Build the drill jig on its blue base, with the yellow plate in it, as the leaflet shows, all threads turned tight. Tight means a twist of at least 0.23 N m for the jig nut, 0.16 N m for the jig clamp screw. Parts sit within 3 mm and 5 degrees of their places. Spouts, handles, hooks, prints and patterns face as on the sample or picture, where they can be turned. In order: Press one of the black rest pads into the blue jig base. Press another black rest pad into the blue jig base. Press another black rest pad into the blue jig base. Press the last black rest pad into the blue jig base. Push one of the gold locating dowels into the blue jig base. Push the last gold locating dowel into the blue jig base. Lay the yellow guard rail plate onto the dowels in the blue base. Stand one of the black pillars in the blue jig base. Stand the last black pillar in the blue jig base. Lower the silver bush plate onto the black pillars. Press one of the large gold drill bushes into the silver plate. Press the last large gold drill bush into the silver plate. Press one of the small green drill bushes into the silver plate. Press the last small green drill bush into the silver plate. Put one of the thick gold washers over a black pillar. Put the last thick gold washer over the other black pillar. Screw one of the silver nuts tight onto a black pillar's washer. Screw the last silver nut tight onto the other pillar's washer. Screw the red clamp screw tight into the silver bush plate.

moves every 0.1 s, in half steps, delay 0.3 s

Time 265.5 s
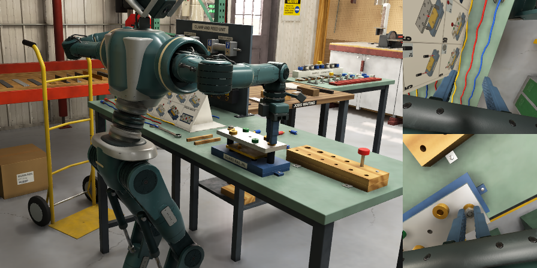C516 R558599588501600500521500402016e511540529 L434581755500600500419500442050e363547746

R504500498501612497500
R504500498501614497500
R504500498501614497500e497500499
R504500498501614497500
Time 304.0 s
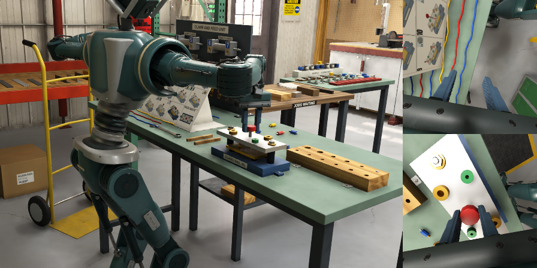C516 R543596608500600502404501471032e524542534 L421581747500600500418500442050e349548738

hold
R504500498501500497510
R504500498501500497507
hold
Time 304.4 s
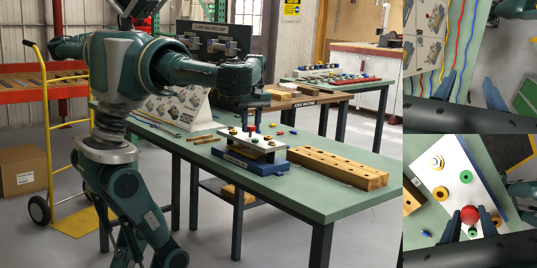C516 R543596608500600502404500472032e524542534 L421581747500600500418500442050e349548738

hold
R500500500500492500500
R500500500498456501500
R500500500497418499500
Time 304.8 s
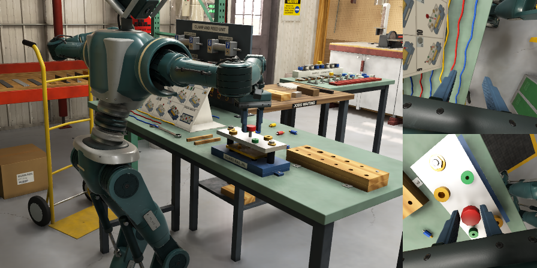C516 R544596608501600503404502472039e524542534 L421581747500600500418500442050e349548738

R500500500499398498500
R499500498499392498500
R500500500499392498500
R500500500499392498500
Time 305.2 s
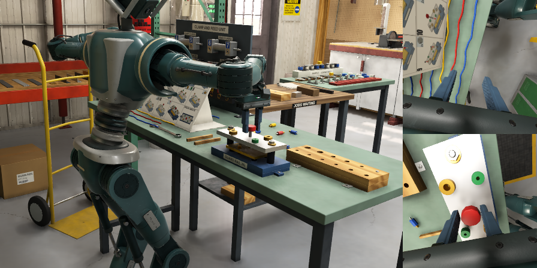C516 R544596608501600502422502438039e524542534 L421581747500600500418500442050e349548738

R500500500499394498500
R500500500499392498500
R500500500499392498500
R500500500499392498500
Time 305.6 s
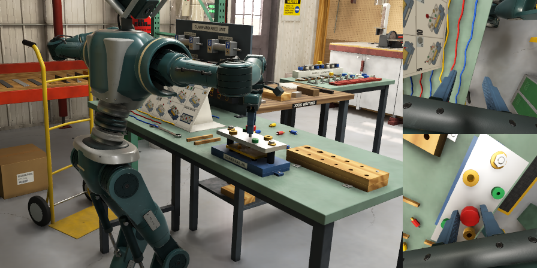C516 R544596608500600502488502401039e524542534 L421581747500600500418500442050e349548738

R500500500499392498500
R500500500499392498500
R500500500499390498500
R500500500499392498500
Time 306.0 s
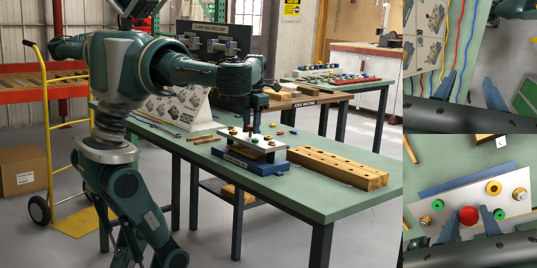C516 R544596608501600502560502420039e524541534 L421581747500600500418500442050e349548738

R500500500499392498500
R500500500499394498500
R500500500499392498500
R500500500499392498500
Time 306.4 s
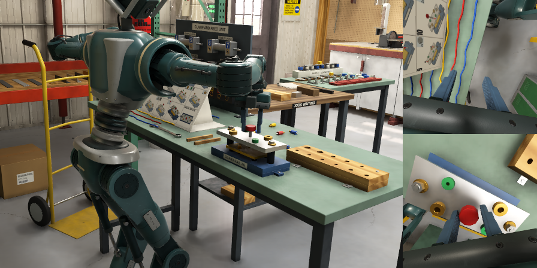C516 R544596608501600502599500485039e524541534 L421581747500600500418500442050e349548738

R500500500499392498500
R500500500499392498500
R500500500499392498500
R500500500497394499500
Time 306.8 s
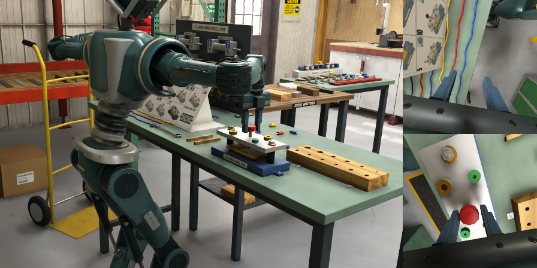C516 R544596608501600503581498558039e523541534 L421581747500600500418500442050e349548738

R500500500497392499500
R500500500499392498500
R500500500499394498500
R500500500499400498500
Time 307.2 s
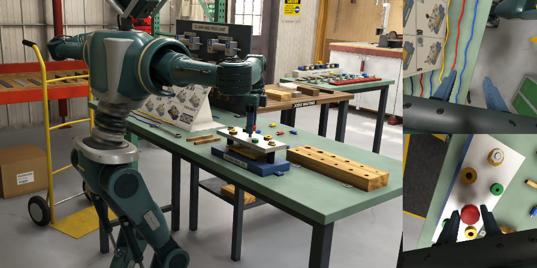C516 R544596608500600502517498598039e524541534 L421581747500600500418500442050e349548738

R500500500499434498500
R500500500
R500500500500496500500
R500500500500500500461
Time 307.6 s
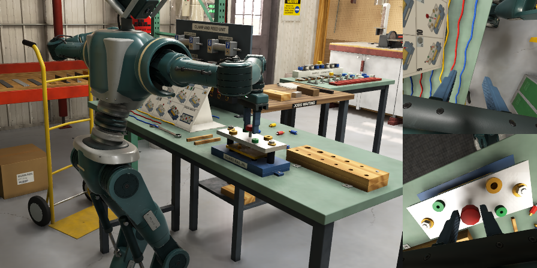C516 R544596608500600502448498585039e524541534 L421581747500600500418500442050e349548738

hold
hold
hold
R501500497500508500500
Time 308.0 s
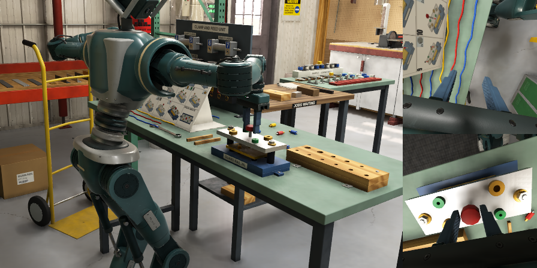C516 R544596608501600503443498582034e524541534 L421581747500600500418500442050e349548738

R501500497500544500500
R501500497501582502500
R502500499501604502500
R502500499502610504500
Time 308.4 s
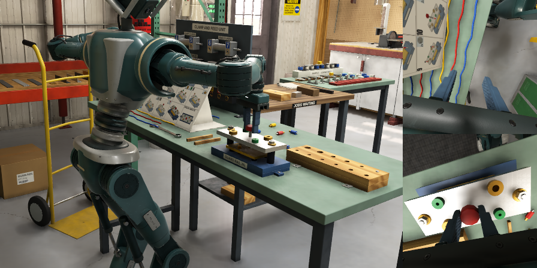C516 R544596608501600503447498585032e524541534 L421581747500600500418500442050e349548738

R502500499503610503500
R502500499503608501500
R502500499503608501500
R502500499503610501500
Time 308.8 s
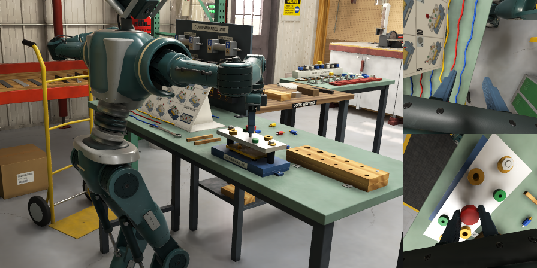C516 R544596608500600502517498599032e524542534 L421581747500600500418500442050e349548738

R502500499503610501500
R503500501502608499500
R503500501502608499500
R503500501503608501500
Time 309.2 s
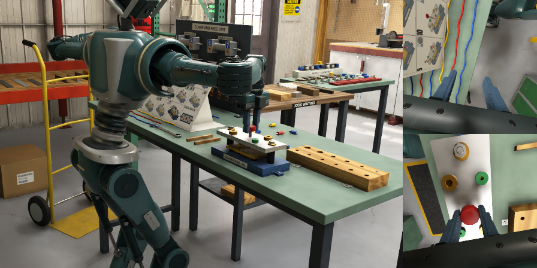C516 R543596608500600502581499559032e524541534 L421581747500600500418500442050e349548738

R503500501503608501500
R503500501501608502500e502506499
R503500501501608502500
R503500501503610503500
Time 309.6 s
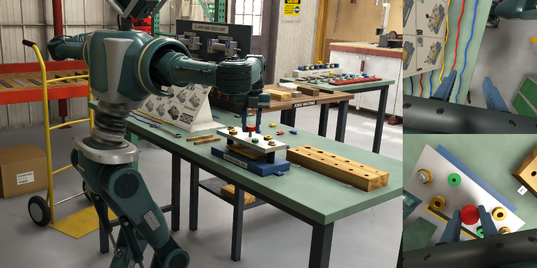C516 R543596608501600502599500485032e524541534 L421581747500600500418500442050e349548738

R503500501503608503500
R504500500503606503500
R504500500503608503500
R504500500503610503500
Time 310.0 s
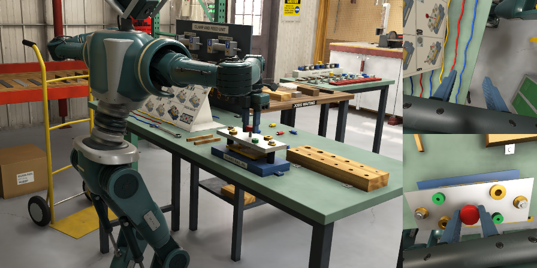C516 R543596608501600502560501420032e524541534 L421581747500600500418500442050e350548738

R504500500504608500500
R504500500504608500500
R504500500504608500500
R504500498502608499500
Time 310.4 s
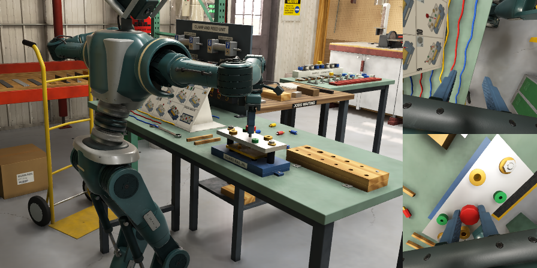C516 R543596608500600501488501401032e524542534 L421581747500600500418500442050e350548738

R504500498502608499500
R504500498502602499500
R504500498502566499500
hold
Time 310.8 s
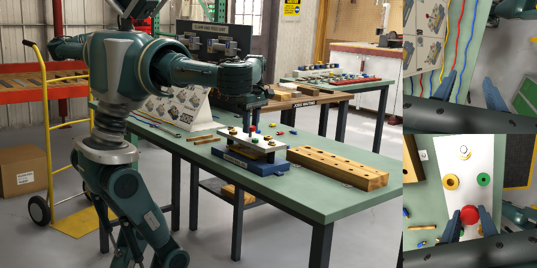C516 R543596608500600502422501437032e524542534 L421581747500600500418500442050e350548738

R504500498499504498500
hold
hold
R503500497499500498510
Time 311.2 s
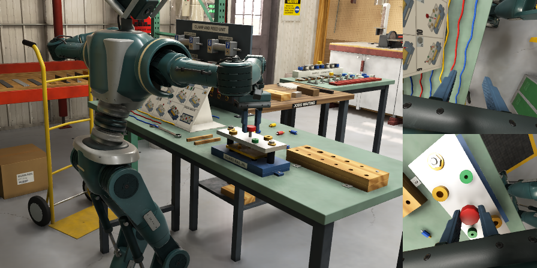C516 R543596608500600503404501471032e524541534 L421581747500600500418500442050e350548738

R503500497499500498507
hold
hold
R500500500500492500500
